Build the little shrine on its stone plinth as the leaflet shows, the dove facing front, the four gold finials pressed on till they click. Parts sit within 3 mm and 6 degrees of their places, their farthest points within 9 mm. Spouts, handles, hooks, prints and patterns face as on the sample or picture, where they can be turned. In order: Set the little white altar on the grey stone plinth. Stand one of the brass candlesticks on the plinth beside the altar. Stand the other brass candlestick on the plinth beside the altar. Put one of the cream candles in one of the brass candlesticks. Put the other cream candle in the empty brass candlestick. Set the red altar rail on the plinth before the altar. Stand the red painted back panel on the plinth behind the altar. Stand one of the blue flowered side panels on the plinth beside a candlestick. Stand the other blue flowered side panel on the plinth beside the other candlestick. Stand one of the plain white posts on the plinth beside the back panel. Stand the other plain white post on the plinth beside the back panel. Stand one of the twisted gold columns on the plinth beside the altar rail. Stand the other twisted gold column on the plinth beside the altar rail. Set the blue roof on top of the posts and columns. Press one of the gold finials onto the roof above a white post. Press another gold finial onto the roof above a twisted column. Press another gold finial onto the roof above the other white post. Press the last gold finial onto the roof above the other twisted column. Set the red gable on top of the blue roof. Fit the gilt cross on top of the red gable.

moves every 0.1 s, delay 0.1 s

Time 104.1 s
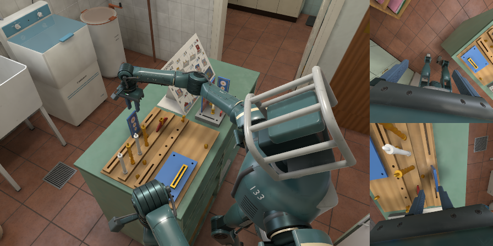C549 R439729473500600498412501547034e512684464 L480682309500600500496500600110e520638246

R496509499500502500500
R499507500
R500506500
R500504500
R500502500
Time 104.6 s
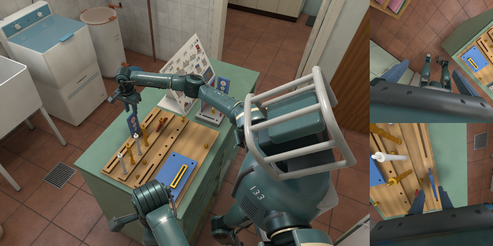C549 R437733473500600498413501549034e511686463 L480682309500600500496500600110e520638246

hold
hold
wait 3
R500504499
R500508498
R500511498500500501500
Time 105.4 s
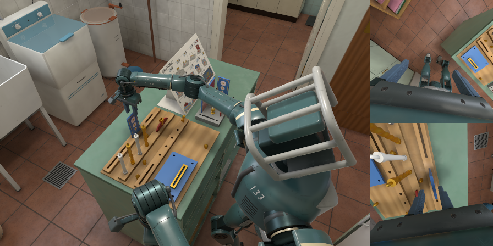C549 R437735473500600499413501549034e511686463 L480682309500600500496500600110e520638246

R500513499
R500514500
R500514500
R500512500
R500509500
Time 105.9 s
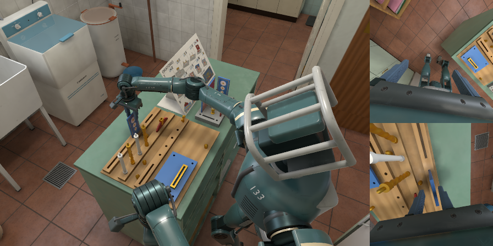C549 R437741473499600499413500549034e512689464 L480682309500600500496500600110e520638246

R500504500
hold
R500500500500500500466
hold
hold
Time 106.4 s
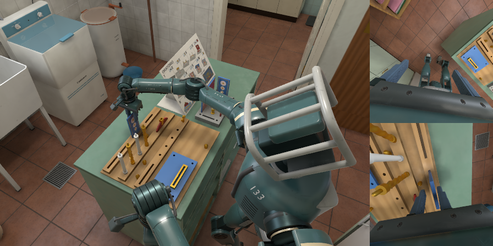C549 R437743473499600499413500549020e512690464 L480682309500600500496500600110e520638246

hold
hold
hold
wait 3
R500495500
R500490500
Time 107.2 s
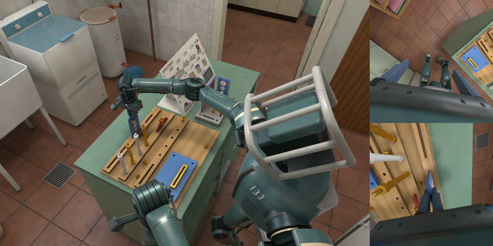C549 R437742472499600499413500549008e512689464 L480682309500600500496500600110e520638246

R500486500
R501484500
R507481502501496500500
R516479506500492500500
R526478509500488499500
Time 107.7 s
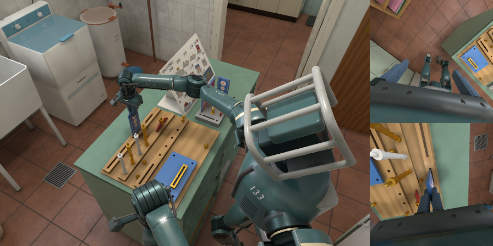C549 R440733473499600499410500544008e515686467 L480682309500600500496500600110e520638246

R533479511499484499500
R537480513499482499500
R538482513499482499500
R537483513500482499500
R537484512499481499500
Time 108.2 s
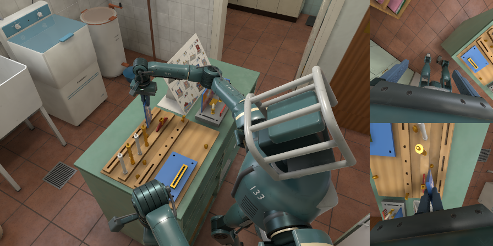C549 R461722480500600499401501510008e532683477 L480682309500600500496500600110e520638246

R537487512499481499500
R538490513499482499500
R538493513499482499500
R538496512499482499500
R539500512499482499500
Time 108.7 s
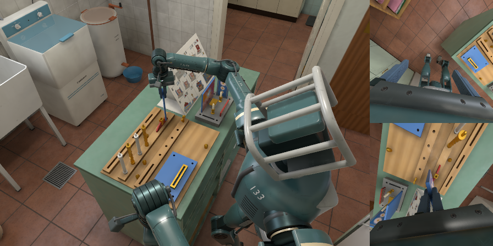C549 R480718485502600498402501480008e551680483 L480682309500600500496500600110e520638246

R539504512499482499500
R539507512499481499500
R539509511499481500500e539496501
R539509512499482500500
R539510511499482500500
